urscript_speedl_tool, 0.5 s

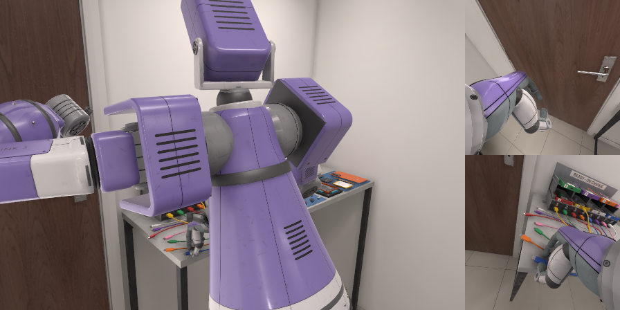R -122 578 936, -21 97 -10, -37 2 93, 8, tips 18 31 106, 18 63 108, 7 44 74, -10 41 66. L -438 296 793, 3 94 34, 100 0 -9, 12, tips 18 -28 106, 18 -66 108, 6 -44 74, -10 -40 66. Base. Camera 1428, 0 27 96, 100 -1 0

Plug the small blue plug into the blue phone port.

speedl(in_tool([0.000, 0.000, 0.011, 0.01, 0.01, 0.00]), a=5) # right
rq_move(242) # right
set_thumb([0.000, 0.007, 0.000]) # right
set_index([0.001, -0.004, -0.001]) # right
set_middle([0.000, 0.000, 0.000]) # right
set_ring([0.000, 0.000, 0.000]) # right
speedl(in_tool([0.000, 0.000, 0.000, 0.00, 0.00, 0.00]), a=5) # left
rq_move(222) # left
set_thumb([0.000, 0.000, 0.000]) # left
set_index([0.000, 0.000, 0.000]) # left
set_middle([0.000, 0.000, 0.000]) # left
set_ring([0.000, 0.000, 0.000]) # left
set_base([0.000, 0.000, 0.000])
